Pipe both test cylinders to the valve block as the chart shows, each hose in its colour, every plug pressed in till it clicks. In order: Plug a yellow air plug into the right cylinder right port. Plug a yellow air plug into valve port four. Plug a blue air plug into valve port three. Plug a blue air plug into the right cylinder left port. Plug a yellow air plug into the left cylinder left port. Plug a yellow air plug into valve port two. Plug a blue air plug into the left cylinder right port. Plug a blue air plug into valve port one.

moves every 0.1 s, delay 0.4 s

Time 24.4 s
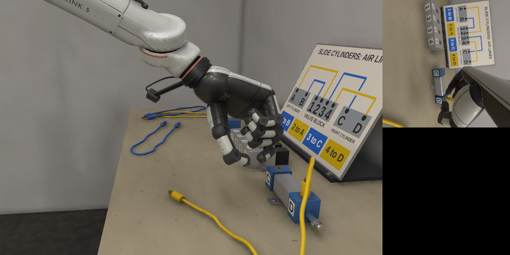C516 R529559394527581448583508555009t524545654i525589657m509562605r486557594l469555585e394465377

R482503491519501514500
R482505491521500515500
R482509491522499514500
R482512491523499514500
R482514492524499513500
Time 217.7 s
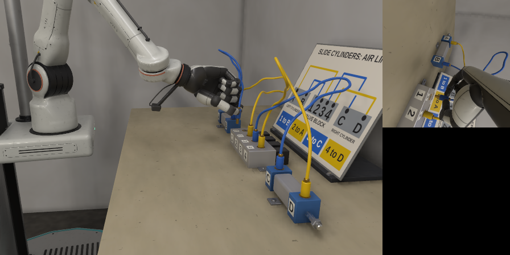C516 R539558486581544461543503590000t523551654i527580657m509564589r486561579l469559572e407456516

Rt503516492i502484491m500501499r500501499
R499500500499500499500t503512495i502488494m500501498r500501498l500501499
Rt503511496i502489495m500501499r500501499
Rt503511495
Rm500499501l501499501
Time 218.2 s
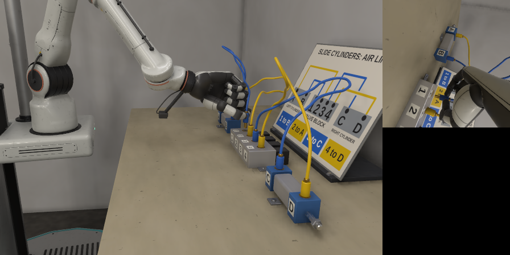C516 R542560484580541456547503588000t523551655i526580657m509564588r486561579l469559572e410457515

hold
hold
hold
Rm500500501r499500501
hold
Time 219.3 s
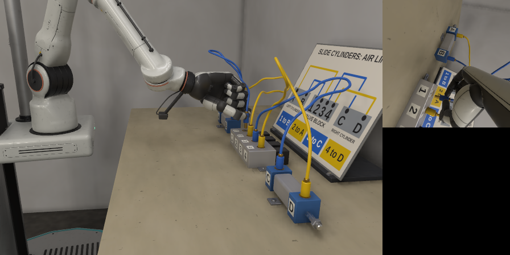C516 R542560484581540456547503588000t523551655i526580657m509564589r485562579l469559572e410457515

hold
hold
hold
hold
hold
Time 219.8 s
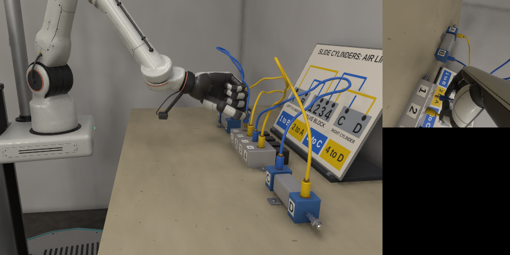C516 R542560484581540456547503588000t523551655i526580657m509564589r485562579l469559572e410457515

hold
hold
hold
hold
hold
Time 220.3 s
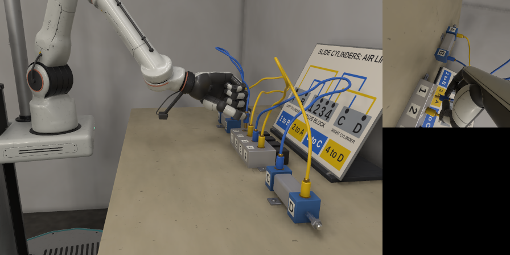C516 R542560484581540456547503588000t523551655i526580657m509564589r485562579l469559572e410457515

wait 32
R500499500505500501500
R501500500510500502500
R501501499511500502500t503512494i503488493
R501502499510500502500t502511495i502489494
R500503499506500501500
R499504500
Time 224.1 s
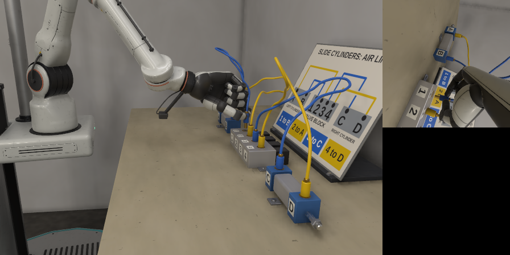C516 R542560484580544459547497588000t523551655i526580657m509564589r485562579l469559572e411458514

R498503501
R497501501
R496499500
R495499500
R495500500
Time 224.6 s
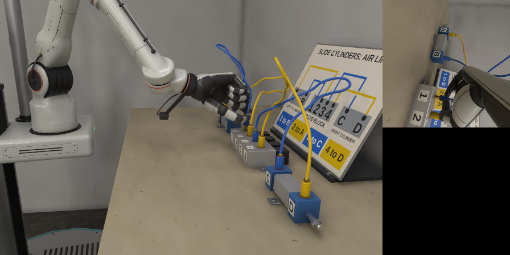C516 R543562484579549464547490588000t523551655i526580657m509564589r485562579l469559572e413459513

R496500500
R499500500t503513494i503487493
R502500500t503516493i503485492
R502501500t504518492i504483490
R501502500t504520490i503481488
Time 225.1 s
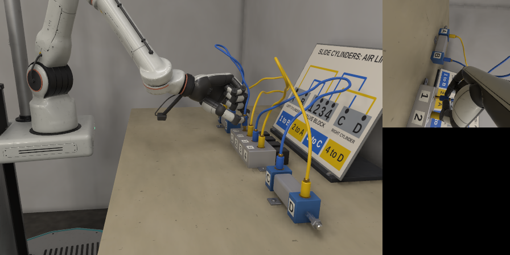C516 R541563484579549464546490588000t523551655i526580657m509564589r485562579l469559572e412459513

Rt505521489i502479487
R499503500t506523488i497479487
R499502500t506522488i500478486
Rt505519491i504481489m500500499r500500499
Rt505518491
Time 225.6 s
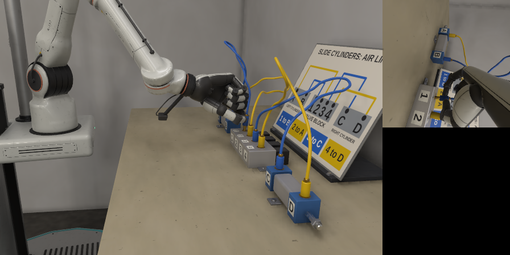C516 R542563484579549464547490588000t521552655i532580657m509564589r485562579l469559572e413459513

Rt504514494i502485492m500501499
Rt504510496i502488494
hold
R499501500m500500501
R498503500t504511495
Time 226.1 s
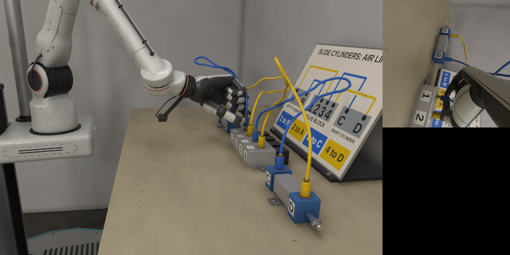C516 R542564484579549464547490588000t521552654i526580657m509564588r485562579l469559572e413459512

R498505500
R499507500
R499509500t504513494i503486492
R499510499t504516493i503484491
R499512499t505518491i504482489
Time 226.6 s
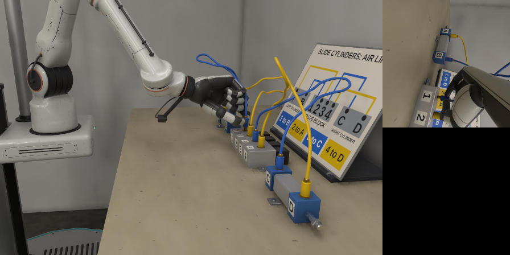C516 R541564484579549464546490588000t522551655i526580658m509565588r485561579l469559572e413459512

R499513499t506520490i505479487
Rt507522489i505477486
R498509499
hold
hold
